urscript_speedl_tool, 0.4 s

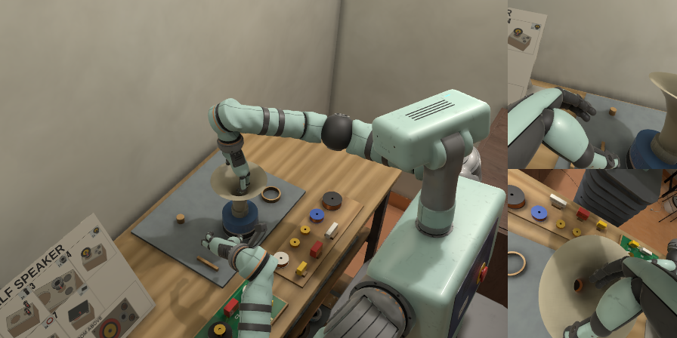R -57 1036 1040, -23 88 41, 45 47 -76, 66, tips 12 0 105, 18 78 106, 3 79 106. L -81 1098 882, 7 57 82, 100 -1 -8, 58, tips 12 -4 105, 18 -75 106, 4 -74 105. Base. Camera 1236, -1 70 72, 100 1 0

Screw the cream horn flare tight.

speedl(in_tool([0.000, 0.016, 0.026, 0.01, -0.01, 0.00]), a=5) # right
rq_move(46) # right
set_thumb([0.000, 0.000, 0.000]) # right
set_index([0.000, 0.000, 0.000]) # right
set_middle([0.000, 0.000, 0.000]) # right
speedl(in_tool([0.000, 0.000, 0.000, 0.00, 0.00, 0.00]), a=5) # left
rq_move(71) # left
set_thumb([0.000, 0.000, 0.000]) # left
set_index([0.000, 0.000, 0.000]) # left
set_middle([0.000, 0.000, 0.000]) # left
set_base([0.000, 0.000, 0.000])
